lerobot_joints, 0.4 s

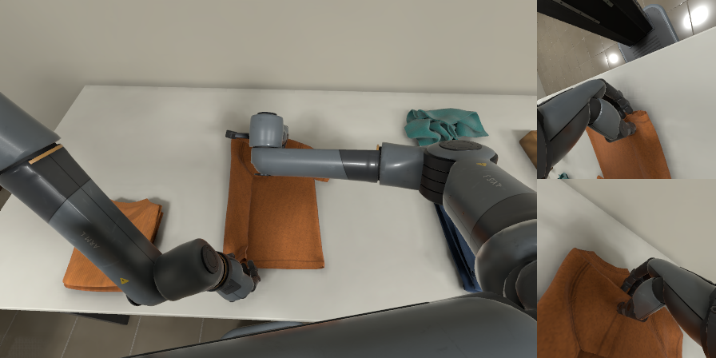R joints 51 37 -76 89 23 -76 100, 622 -97 833, 0 0 -100, 91 -42 0, 20, tips 17 29 123, 25 65 124, 6 65 124, -14 65 121. L joints 100 34 -145 137 0 -36 5, 302 38 836, 69 -12 -72, 70 39 60, 16, tips 17 -30 123, 25 -64 125, 6 -63 125, -14 -64 121. Torso joints 698. Base. Head -9 56. Camera 120 -11 1440, 55 -9 -83, -16 -99 0
{"right_j1.pos": 50.9, "right_j2.pos": 36.6, "right_j3.pos": -75.9, "right_j4.pos": 89.3, "right_j5.pos": 22.6, "right_j6.pos": -75.9, "right_j7.pos": 99.7, "right_grip.pos": 21, "right_thumb_x.pos": 16.7, "right_thumb_y.pos": 28.5, "right_thumb_z.pos": 123.4, "right_index_x.pos": 25.2, "right_index_y.pos": 65.2, "right_index_z.pos": 124.4, "right_middle_x.pos": 5.6, "right_middle_y.pos": 65.1, "right_middle_z.pos": 124.5, "right_ring_x.pos": -14.2, "right_ring_y.pos": 65.4, "right_ring_z.pos": 121.3, "left_j1.pos": 100.4, "left_j2.pos": 34.0, "left_j3.pos": -144.7, "left_j4.pos": 136.7, "left_j5.pos": 0.1, "left_j6.pos": -36.0, "left_j7.pos": 4.6, "left_grip.pos": 17, "left_thumb_x.pos": 16.8, "left_thumb_y.pos": -30.4, "left_thumb_z.pos": 123.3, "left_index_x.pos": 25.0, "left_index_y.pos": -63.6, "left_index_z.pos": 124.8, "left_middle_x.pos": 5.6, "left_middle_y.pos": -63.0, "left_middle_z.pos": 124.6, "left_ring_x.pos": -14.1, "left_ring_y.pos": -63.6, "left_ring_z.pos": 121.1, "t1.pos": 697.7, "forward.pos": 0.0, "left.pos": 0.0, "turn_left.pos": 0.0, "pan.pos": -9.0, "tilt.pos": 56.1}

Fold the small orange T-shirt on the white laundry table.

{"right_j1.pos": 51.4, "right_j2.pos": 38.7, "right_j3.pos": -74.0, "right_j4.pos": 92.9, "right_j5.pos": 23.9, "right_j6.pos": -78.2, "right_j7.pos": 98.5, "right_grip.pos": 32, "right_thumb_x.pos": 16.8, "right_thumb_y.pos": 23.8, "right_thumb_z.pos": 123.3, "right_index_x.pos": 26.0, "right_index_y.pos": 69.7, "right_index_z.pos": 124.4, "right_middle_x.pos": 5.6, "right_middle_y.pos": 69.9, "right_middle_z.pos": 124.5, "right_ring_x.pos": -14.6, "right_ring_y.pos": 70.1, "right_ring_z.pos": 121.3, "left_j1.pos": 102.6, "left_j2.pos": 32.7, "left_j3.pos": -143.3, "left_j4.pos": 140.9, "left_j5.pos": 2.5, "left_j6.pos": -39.1, "left_j7.pos": 5.4, "left_grip.pos": 29, "left_thumb_x.pos": 17.1, "left_thumb_y.pos": -25.1, "left_thumb_z.pos": 123.3, "left_index_x.pos": 25.9, "left_index_y.pos": -68.4, "left_index_z.pos": 124.7, "left_middle_x.pos": 5.6, "left_middle_y.pos": -69.3, "left_middle_z.pos": 124.7, "left_ring_x.pos": -15.0, "left_ring_y.pos": -69.4, "left_ring_z.pos": 121.1, "t1.pos": 697.7, "forward.pos": 0.0, "left.pos": 0.0, "turn_left.pos": 0.0, "pan.pos": -9.0, "tilt.pos": 56.0}
